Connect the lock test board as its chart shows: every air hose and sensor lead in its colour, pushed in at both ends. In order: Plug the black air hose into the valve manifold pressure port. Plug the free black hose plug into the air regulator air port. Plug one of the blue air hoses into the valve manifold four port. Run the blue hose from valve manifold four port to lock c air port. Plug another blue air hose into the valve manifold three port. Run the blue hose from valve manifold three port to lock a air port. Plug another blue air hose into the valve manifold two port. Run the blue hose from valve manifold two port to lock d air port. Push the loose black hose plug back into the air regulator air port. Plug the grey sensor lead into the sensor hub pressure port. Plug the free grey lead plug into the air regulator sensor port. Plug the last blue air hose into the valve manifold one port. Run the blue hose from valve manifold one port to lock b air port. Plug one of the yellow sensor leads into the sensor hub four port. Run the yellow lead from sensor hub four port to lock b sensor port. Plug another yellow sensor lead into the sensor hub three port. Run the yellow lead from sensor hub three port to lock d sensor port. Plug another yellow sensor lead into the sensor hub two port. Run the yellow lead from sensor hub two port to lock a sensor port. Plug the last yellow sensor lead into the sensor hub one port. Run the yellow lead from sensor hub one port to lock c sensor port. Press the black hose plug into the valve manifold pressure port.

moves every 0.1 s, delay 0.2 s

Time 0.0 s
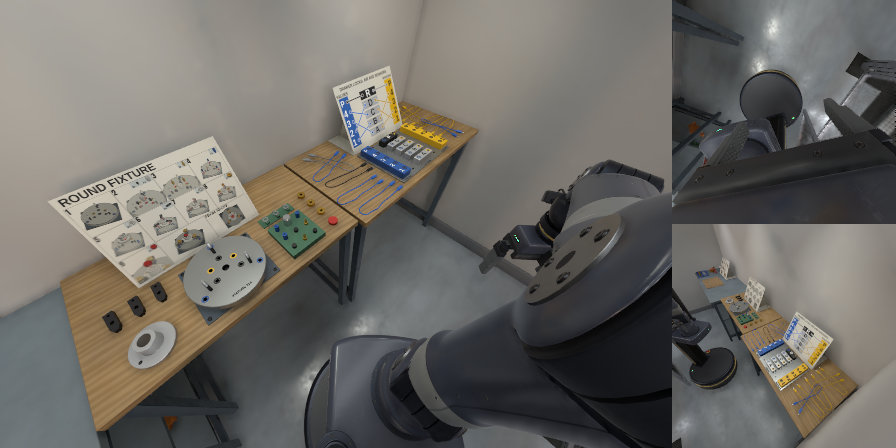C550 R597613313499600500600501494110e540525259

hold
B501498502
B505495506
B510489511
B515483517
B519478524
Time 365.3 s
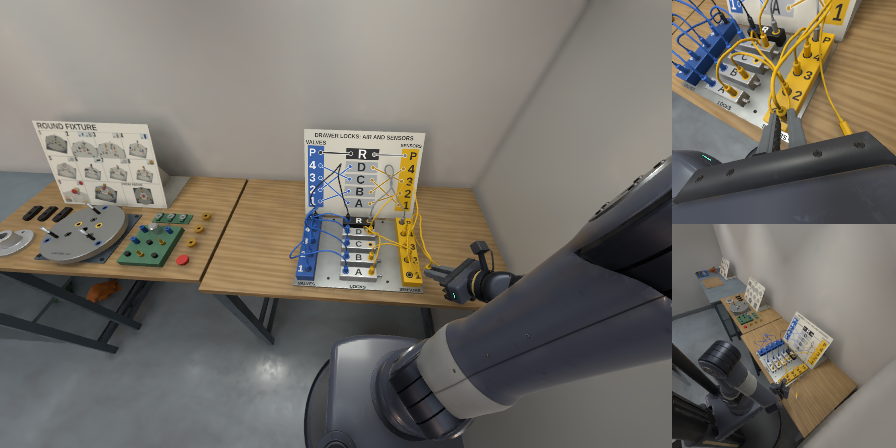C550 R562644329455567559579500561013e560527274

R490502507500499500500
hold
hold
hold
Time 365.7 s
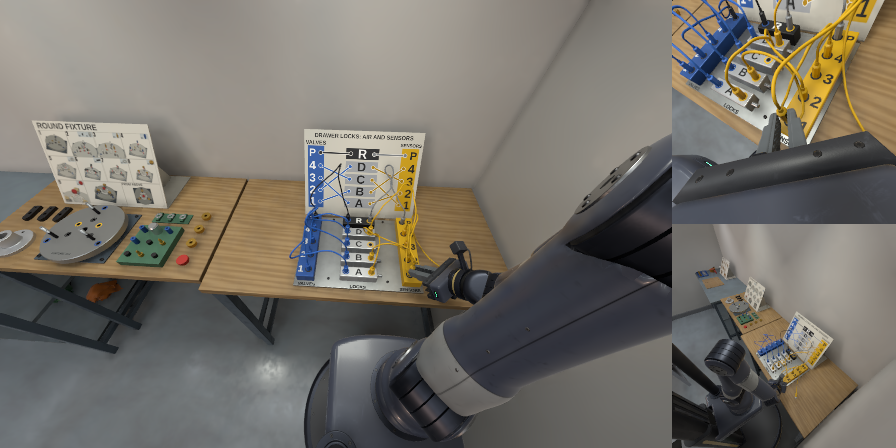C550 R556646331454567558578500563013e560528276

hold
R500500501
R500501501
hold
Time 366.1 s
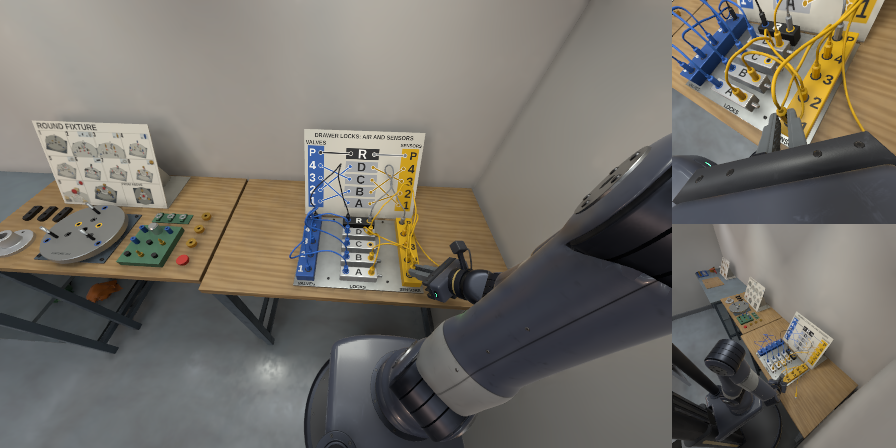C550 R556645331454567558578500562013e560528277

hold
hold
hold
hold
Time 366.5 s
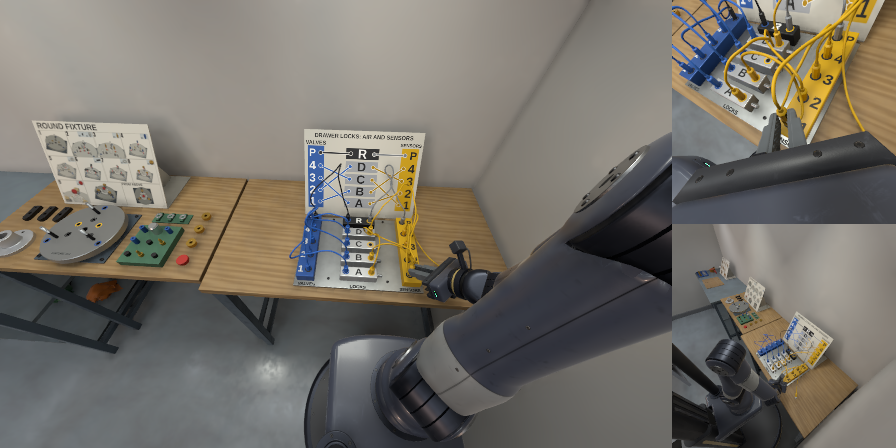C550 R556646332454567558578500562013e560528277

hold
hold
R501502501
R501504501501500501500
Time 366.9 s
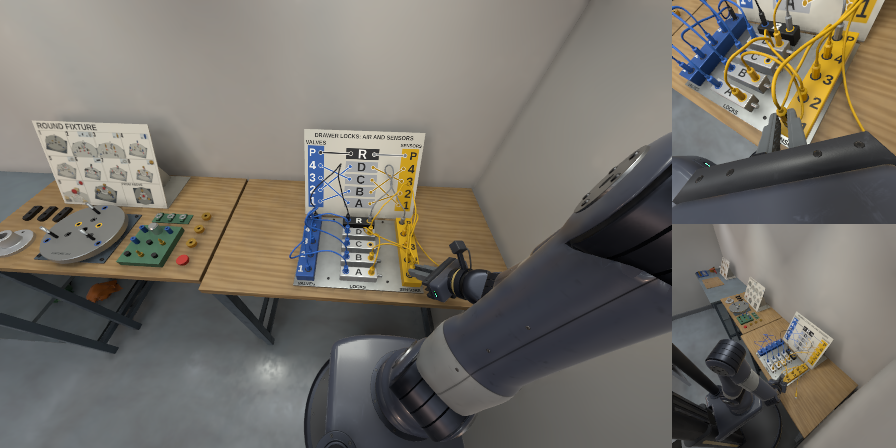C550 R556646332454567558578500562013e560528277

R501505501
R501506500501500501500
R500507500
R500507500
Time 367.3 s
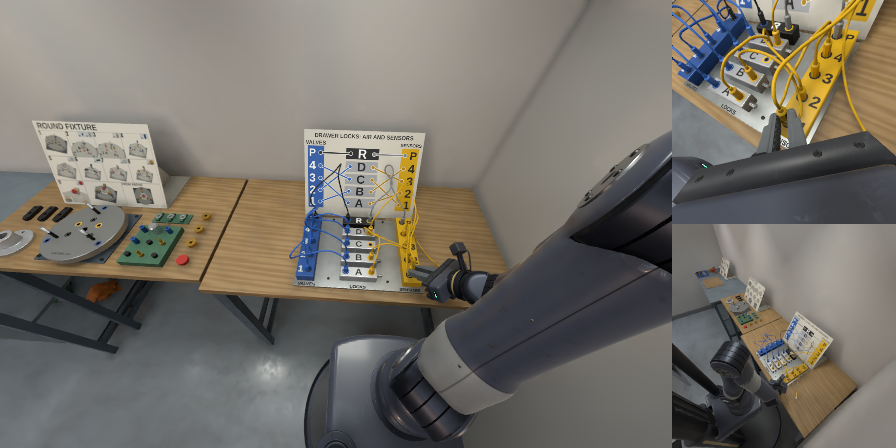C550 R557648332453566559578500562013e564529280

R500505500
R500506500
R500507500
hold
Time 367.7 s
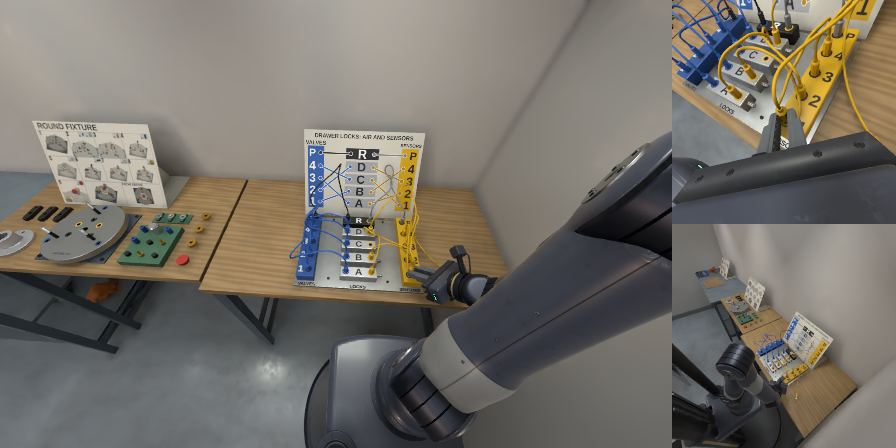C550 R557649332452564560578500563013e567530282

hold
hold
R499504501
R499501501
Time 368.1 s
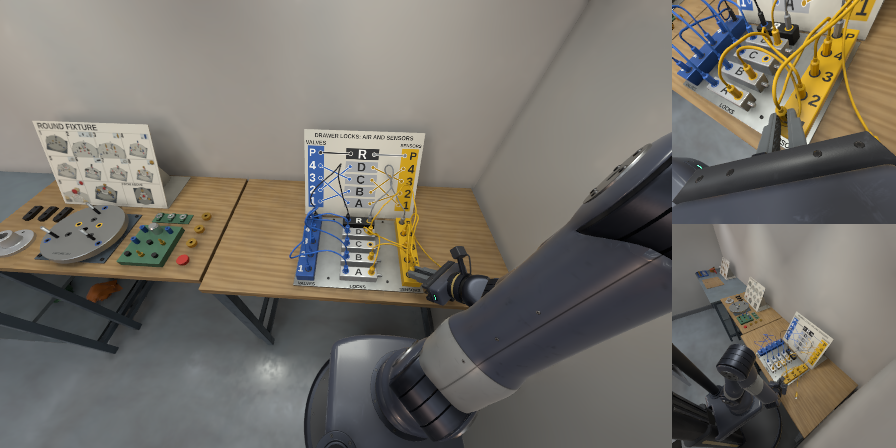C550 R557649332452564560578500563013e568530282

R499498501
R500494500
R500492500
R500493500
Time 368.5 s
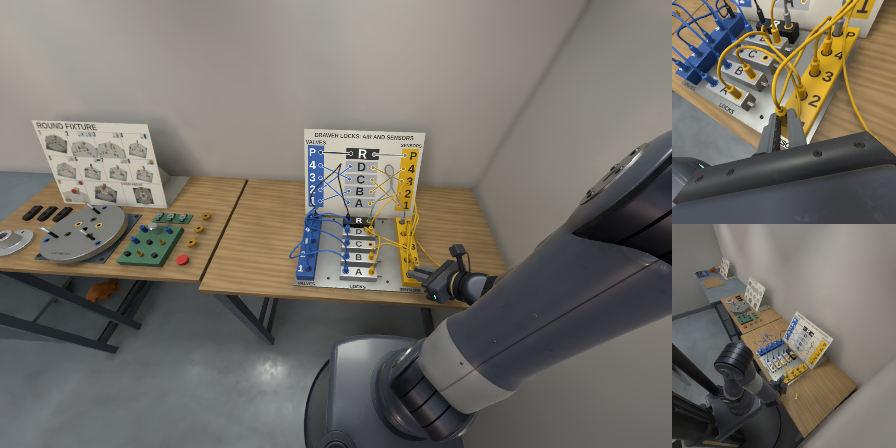C550 R557648332453566559578500563013e564529280

hold
hold
hold
hold
